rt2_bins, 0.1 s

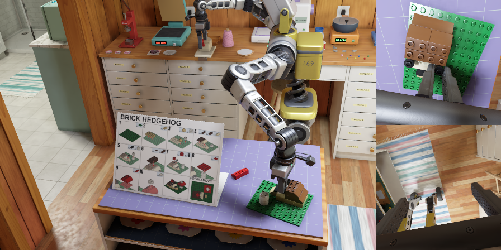R 488 -285 229, 0 0 -100, 0 -100 0, 110. L 8 668 76, 0 0 -100, 30 95 0, 14. Base. Camera 14 1709 1019, 24 -80 -55, -97 -24 -8

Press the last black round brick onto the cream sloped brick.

0 128 128 128 128 128 128 0 128 127 128 128 128 128 254 128 128 128
